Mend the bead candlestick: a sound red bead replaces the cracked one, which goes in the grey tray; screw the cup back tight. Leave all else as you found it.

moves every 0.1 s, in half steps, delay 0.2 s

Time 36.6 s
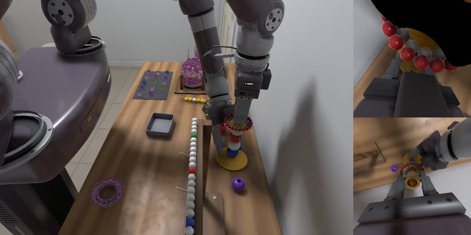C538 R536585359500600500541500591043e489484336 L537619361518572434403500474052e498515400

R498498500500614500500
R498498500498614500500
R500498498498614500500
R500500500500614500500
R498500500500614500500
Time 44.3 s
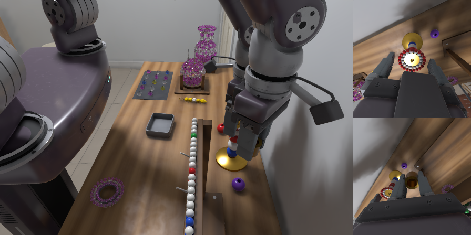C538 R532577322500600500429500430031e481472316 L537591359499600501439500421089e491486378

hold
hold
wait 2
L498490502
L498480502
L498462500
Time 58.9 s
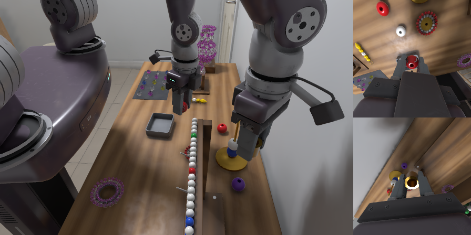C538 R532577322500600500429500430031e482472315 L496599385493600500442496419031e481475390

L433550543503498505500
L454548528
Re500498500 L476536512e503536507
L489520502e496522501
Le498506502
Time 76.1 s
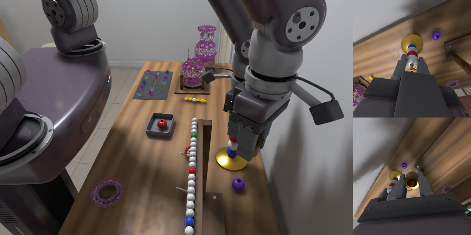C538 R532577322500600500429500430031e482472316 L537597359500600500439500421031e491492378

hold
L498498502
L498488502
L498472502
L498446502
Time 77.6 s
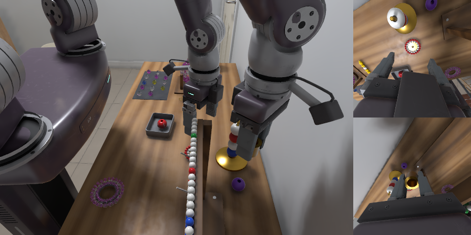C538 R532577322500600500429500430031e482472316 L512599363500600500439500421089e481482378

L496566501
L498538500
hold
hold
hold
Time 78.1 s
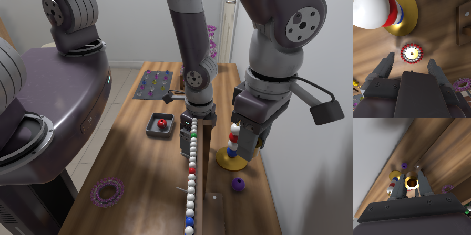C538 R532577322500600500429500430031e481472316 L511615363500600500439500421089e487494374

hold
L498506502
L498516502
L497528504
L497534504
L496530501
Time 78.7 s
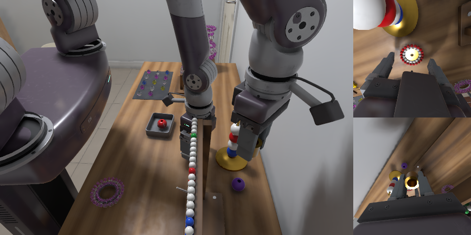C538 R532577322500600500429500430031e482472316 L511618363500600500439500421089e488497374

L498520500498498498500
L498512502
hold
L498500500500500500500
hold
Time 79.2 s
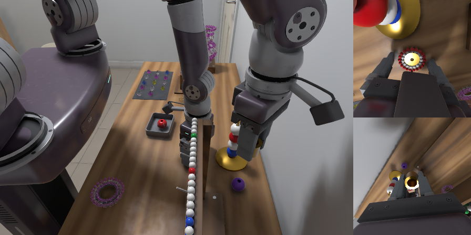C538 R532577322500600500429500430031e481472315 L511624363500600500439500420089e490501373

L500498500500500500472
L500498502
hold
hold
L498490500
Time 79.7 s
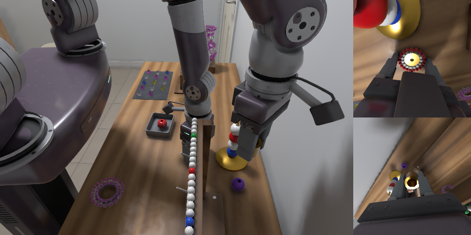C538 R532577322500600500429500430031e482472315 L511624363500600500439500420071e490501373

L498474500
L498446500
L498416502
L498394502
L498386502
L506386499
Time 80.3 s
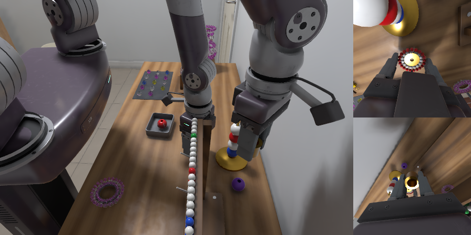C538 R532577322500600500429500430031e482472315 L511611363501600500439500420071e484488376

L521390496
L546404492
L573428489
L592458486
L596486487
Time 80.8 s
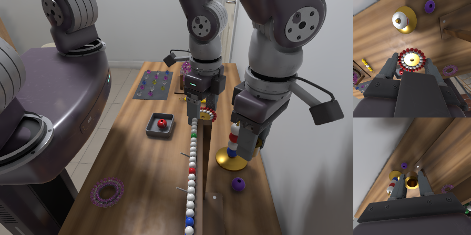C538 R531577322500600500429500430031e482472316 L518584362501600500440500420071e477475382

L575508489
L544522494
L517522497
L504512501
L500502500
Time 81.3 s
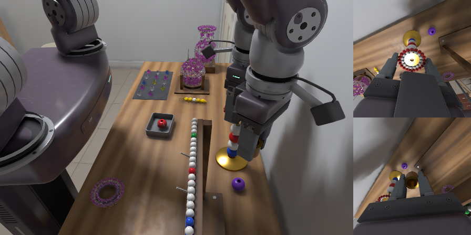C538 R532577322500600500429500430031e481472316 L536584359500600500440500420071e486483380

hold
hold
L498506502
L498512502
L498518502
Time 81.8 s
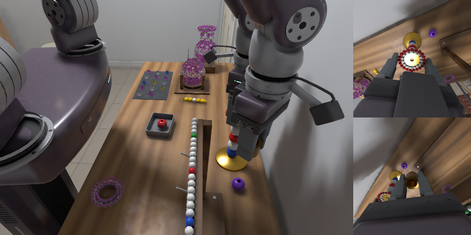C538 R532577322500600500429500430031e481472315 L537585359500600500440500420071e487484380

L498520502
L498520502
L498516502
L498508502
hold
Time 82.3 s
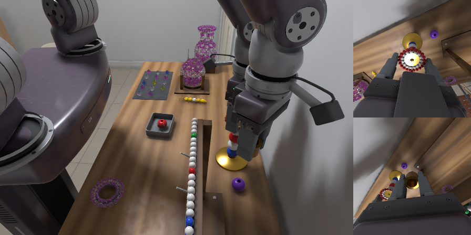C538 R532577322500600500429500430031e481472316 L537590359500600500440500420071e489487379

hold
L498500500500500500518
hold
hold
hold
L498494502
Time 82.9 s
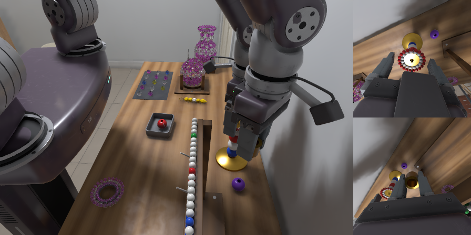C538 R532577322500600500429500430031e481472315 L537591359500600500440500420089e489487379

L498482502
R497496504 L497468504
R499496518 L496454509498504498500
R502496537 L492450521496508497500
R506494568 L488468545493518493500
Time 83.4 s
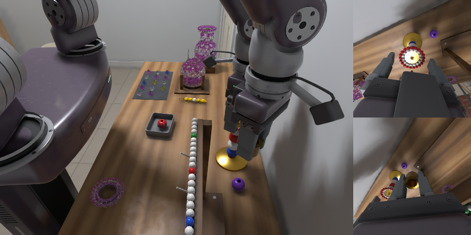C538 R532576323500600500429500430031e481472316 L536585360501600500439500421089e487484380

R510494593 L483492564490526490500
R513494610 L482508568488530488500
R513494612 L483516560488530488463
R510502601 L488518543484528487500
R509512585 L491518527480524488500
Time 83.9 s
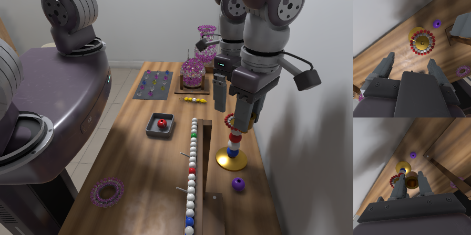C538 R535576346500600499429499430031e484476328 L533583374508599489423500436085e482477391

R504524556 L493520517478524488500
R501528527 L494522513478524488500e510518534
R499520506 L495524507476524488500
L496526501476522488500
L497528495474522485500
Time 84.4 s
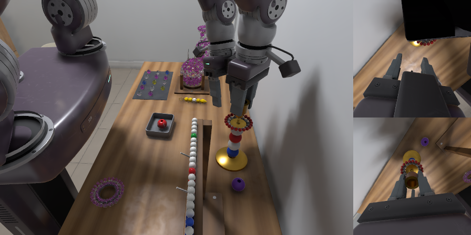C538 R536581359500600500429500430031e487482335 L532589378514593466411497455052e483480400

R498496500 L497530493474522487500
L500540488476520488500
L501552482476518488500
L503566470477510490500
L504574464479504492500
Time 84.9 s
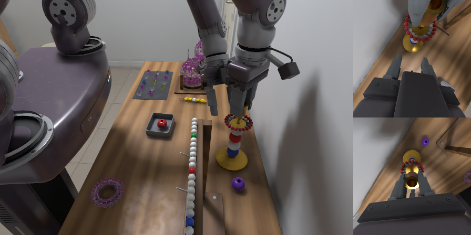C538 R536581359500600500429500430031e487482335 L532599376516581444404499472052e487494407

L504562468485500495500
L502540478491500496500
L500518488
hold
hold
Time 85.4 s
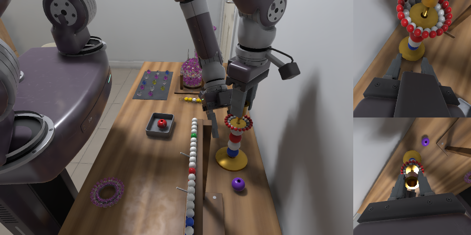C538 R536581359500600500429500430031e487482335 L534613370518573434403500474052e492510407

hold
hold
L498498498
R498498498
L498498498
R498496498 L498498498
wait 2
R498502500 L502502486
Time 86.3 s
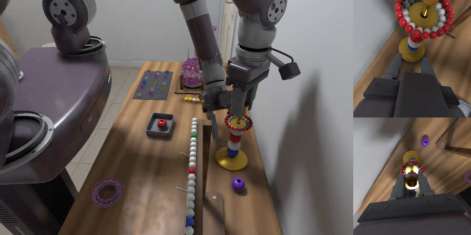C538 R536581359500600500429500430031e487482335 L534613369518573434403500474052e492510406

R496504499 L505508472
R496506497 L509514463500498500500
R498506498 L509518461
R498506498 L507518471
R498504500 L503516482
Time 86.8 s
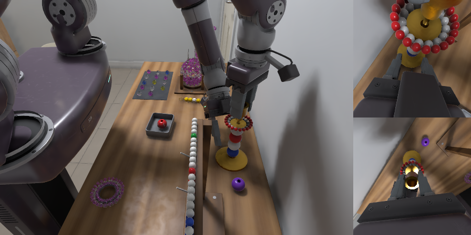C538 R536582359500600500429500430031e487482335 L536616363518573434404500473052e493513402

R496502499 L499510492
hold
hold
hold
L498502500
L498506500
